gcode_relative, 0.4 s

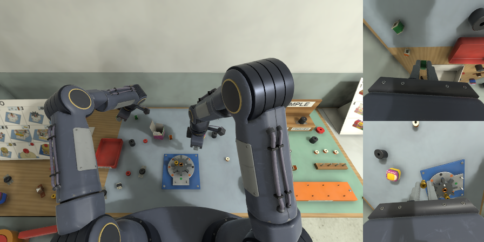R 441 -66 907, 0 0 -100, -98 17 0, 17. L 621 321 884, 9 57 -82, -99 15 0, 16. Base. Head 0 52. Camera 49 1 1591, 61 0 -79, 0 -100 0

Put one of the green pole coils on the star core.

T1 G91 G1 X0.0 Y0.0 Z0.0 A0.0 B0.0 C0.0 S8.4
T2 G91 G1 X-0.9 Y-4.2 Z-51.9 A0.0 B0.0 C0.0 S8.6
